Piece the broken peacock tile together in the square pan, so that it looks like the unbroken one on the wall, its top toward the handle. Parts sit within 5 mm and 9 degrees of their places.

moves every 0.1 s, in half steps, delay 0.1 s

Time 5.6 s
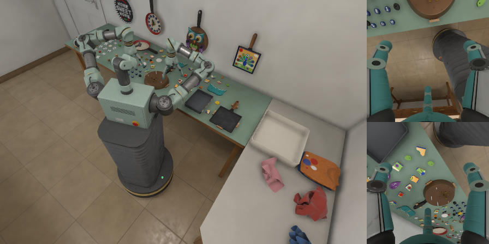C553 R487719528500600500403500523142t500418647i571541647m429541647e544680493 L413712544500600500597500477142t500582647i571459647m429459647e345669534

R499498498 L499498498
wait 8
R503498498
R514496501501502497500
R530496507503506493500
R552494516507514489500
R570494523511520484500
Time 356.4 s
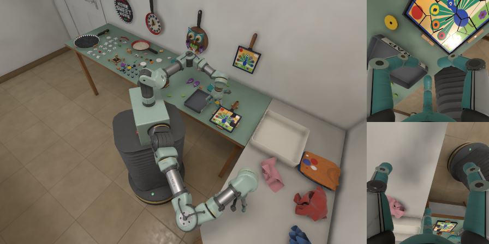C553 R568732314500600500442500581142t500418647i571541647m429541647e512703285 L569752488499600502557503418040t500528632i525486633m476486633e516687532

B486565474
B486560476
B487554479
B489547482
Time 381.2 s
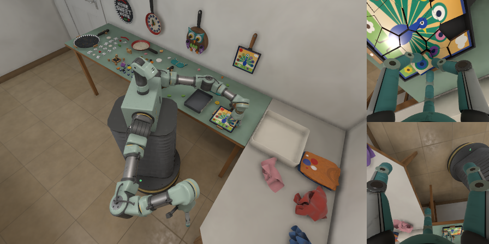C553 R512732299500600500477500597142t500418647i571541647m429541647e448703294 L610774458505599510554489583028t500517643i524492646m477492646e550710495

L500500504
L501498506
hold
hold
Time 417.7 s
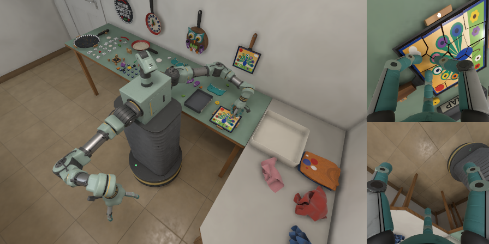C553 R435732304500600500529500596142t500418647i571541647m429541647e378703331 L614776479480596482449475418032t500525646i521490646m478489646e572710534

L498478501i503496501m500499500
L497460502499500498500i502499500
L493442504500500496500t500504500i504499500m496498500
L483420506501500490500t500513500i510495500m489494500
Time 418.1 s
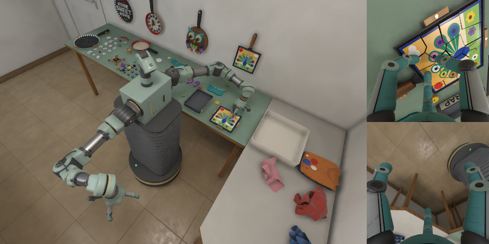C553 R436732304500600500529500596142t500418647i571541647m429541647e378703331 L614772479481596482449475418038t500526646i524485647m477487647e572708535

L466408509502500485500t500513500i510495500m489494500
L439418518505500478500
L413438527506498475500t500503500
L404466530506498475500
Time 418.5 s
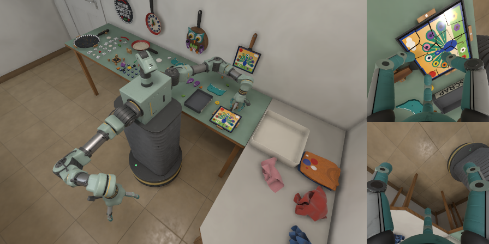C553 R436732304500600500529500596142t500418647i571541647m429541647e378703331 L609758480489598484447481417061t500539647i533481647m467481647e568702542

L411484526504500476500
L431496521504500484500
L448500515501500490500
L473500509
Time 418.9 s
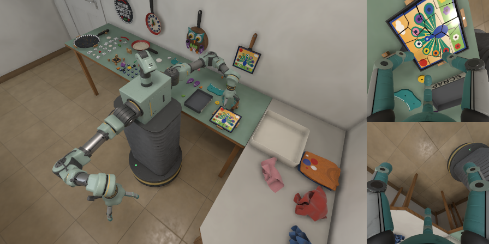C553 R435732304500600500529500596142t500418647i571541647m429541647e378703331 L593754485505599487446492416063t500540647i534480647m466480647e558701556

hold
L497498502
hold
hold
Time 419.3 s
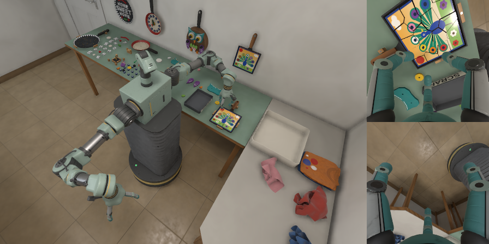C553 R435732304500600500529500596142t500418647i571541647m429541647e378703331 L591754486506599487446492416063t500540647i534480647m466480647e558701557

hold
hold
hold
hold
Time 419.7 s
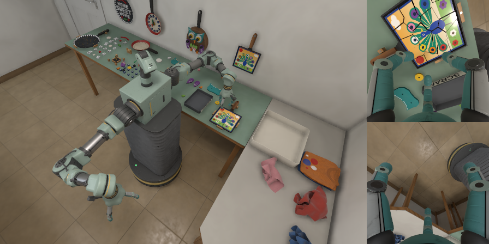C553 R435732304500600500529500596142t500418647i571541647m429541647e378703331 L590754486506599487446492416063t500540647i534480647m466480647e558701557

hold
hold
hold
hold
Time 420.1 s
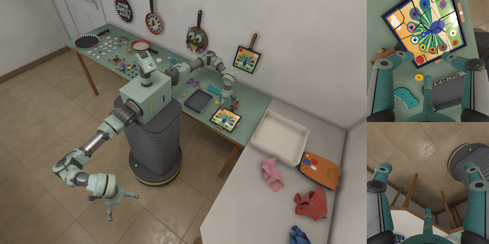C553 R435732304500600500529500596142t500418647i571541647m429541647e378703331 L590754486506599487446492416063t500540647i534480647m466480647e558701557

done
